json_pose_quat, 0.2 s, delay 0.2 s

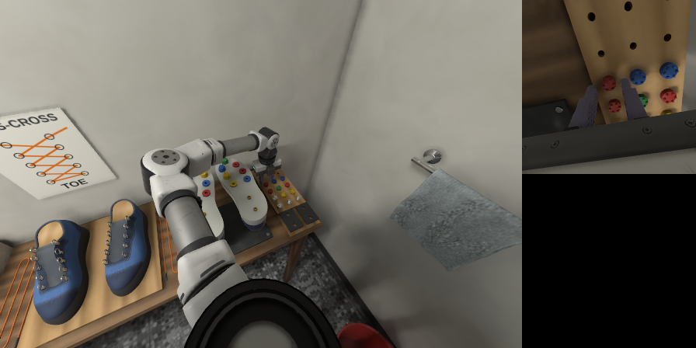R 801 -10 31, 0 0 -100, 44 -90 0, 33. Base. Camera 250 2 640, 70 1 -72, 2 -100 0
{"arm": {"position": [0.801, -0.010, 0.031], "rotation": [0.001, -0.974, -0.228, -0.001], "gripper": 0.033}, "base": [0.000, 0.000, 0.000]}

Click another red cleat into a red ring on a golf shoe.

{"arm": {"position": [0.800, -0.009, 0.015]}}
